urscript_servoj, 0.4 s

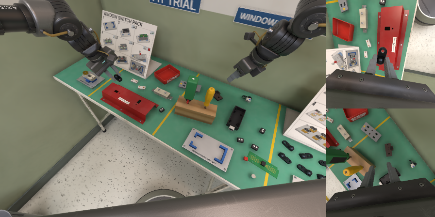R joints 115 57 -111 113 -67 1 -59, 546 -352 215, 34 14 -93, 43 -90 2, 35. L joints 110 21 -123 81 -47 22 16, 652 149 179, 16 -29 -94, -61 72 -33, 21. Torso joints 719. Base. Head -6 53. Camera 124 -8 607, 60 -7 -80, -11 -99 0
servoj([2.0080, 0.9863, -1.9342, 1.9648, -1.1674, 0.0206, -1.0351]) # right
rq_move(173) # right
servoj([1.9180, 0.3636, -2.1421, 1.4088, -0.8183, 0.3799, 0.2833]) # left
rq_move(207) # left
set_torso([0.719])
set_base([0.000, 0.000, 0.0000])
set_head([-0.1123, 0.9251])

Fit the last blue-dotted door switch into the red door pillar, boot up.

servoj([1.9024, 1.1449, -2.0050, 1.8887, -1.1145, -0.1688, -0.8773]) # right
servoj([1.8494, 0.2064, -2.2537, 1.1218, -0.9084, 0.5101, 0.2504]) # left
rq_move(226) # left
set_base([0.000, 0.000, 0.0004])
